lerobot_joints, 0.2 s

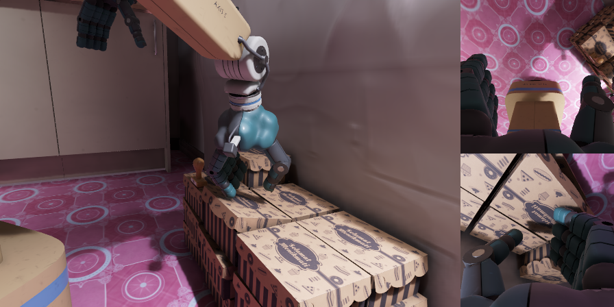R joints 4 37 70 45 -47 -105, 459 -531 312, 37 0 -93, 0 100 0, 51, tips 0 -40 180, 43 37 183, 14 37 183, -14 37 183, -43 37 183. L joints 63 -12 67 -2 -116 115, 624 -25 642, 0 0 -100, 0 -100 0, 156, tips 0 97 180, 43 -93 183, 14 -93 183, -14 -93 183, -43 -93 183. Torso joints 252. Camera -108 -687 513, 91 34 -24, 35 -94 2
{"right_j1.pos": 4.2, "right_j2.pos": 36.5, "right_j3.pos": 69.9, "right_j4.pos": 44.8, "right_j5.pos": -47.3, "right_j6.pos": -104.5, "right_grip.pos": 33, "right_thumb_x.pos": 0.0, "right_thumb_y.pos": -40.0, "right_thumb_z.pos": 180.4, "right_index_x.pos": 42.7, "right_index_y.pos": 37.2, "right_index_z.pos": 183.4, "right_middle_x.pos": 14.2, "right_middle_y.pos": 37.2, "right_middle_z.pos": 183.4, "right_ring_x.pos": -14.2, "right_ring_y.pos": 37.2, "right_ring_z.pos": 183.4, "right_little_x.pos": -42.7, "right_little_y.pos": 37.2, "right_little_z.pos": 183.4, "left_j1.pos": 62.8, "left_j2.pos": -12.0, "left_j3.pos": 66.7, "left_j4.pos": -1.7, "left_j5.pos": -116.2, "left_j6.pos": 115.2, "left_grip.pos": 100, "left_thumb_x.pos": 0.0, "left_thumb_y.pos": 96.6, "left_thumb_z.pos": 180.2, "left_index_x.pos": 42.7, "left_index_y.pos": -93.4, "left_index_z.pos": 183.4, "left_middle_x.pos": 14.2, "left_middle_y.pos": -93.4, "left_middle_z.pos": 183.4, "left_ring_x.pos": -14.2, "left_ring_y.pos": -93.4, "left_ring_z.pos": 183.4, "left_little_x.pos": -42.7, "left_little_y.pos": -93.4, "left_little_z.pos": 183.4, "t1.pos": 251.6}

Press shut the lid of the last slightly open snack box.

{"right_j1.pos": 5.5, "right_j2.pos": 34.2, "right_j3.pos": 65.1, "right_j4.pos": 44.9, "right_j5.pos": -44.2, "right_j6.pos": -107.8, "right_grip.pos": 33, "right_thumb_x.pos": 0.0, "right_thumb_y.pos": -40.1, "right_thumb_z.pos": 179.9, "right_index_x.pos": 42.7, "right_index_y.pos": 37.2, "right_index_z.pos": 184.4, "right_middle_x.pos": 14.2, "right_middle_y.pos": 37.0, "right_middle_z.pos": 183.3, "right_ring_x.pos": -14.2, "right_ring_y.pos": 37.0, "right_ring_z.pos": 183.3, "right_little_x.pos": -42.7, "right_little_y.pos": 37.0, "right_little_z.pos": 183.3, "left_j1.pos": 62.8, "left_j2.pos": -12.0, "left_j3.pos": 66.7, "left_j4.pos": -1.7, "left_j5.pos": -116.2, "left_j6.pos": 115.2, "left_grip.pos": 100, "left_thumb_x.pos": 0.0, "left_thumb_y.pos": 96.6, "left_thumb_z.pos": 180.2, "left_index_x.pos": 42.7, "left_index_y.pos": -93.4, "left_index_z.pos": 183.4, "left_middle_x.pos": 14.2, "left_middle_y.pos": -93.4, "left_middle_z.pos": 183.4, "left_ring_x.pos": -14.2, "left_ring_y.pos": -93.4, "left_ring_z.pos": 183.4, "left_little_x.pos": -42.7, "left_little_y.pos": -93.4, "left_little_z.pos": 183.4, "t1.pos": 251.5}
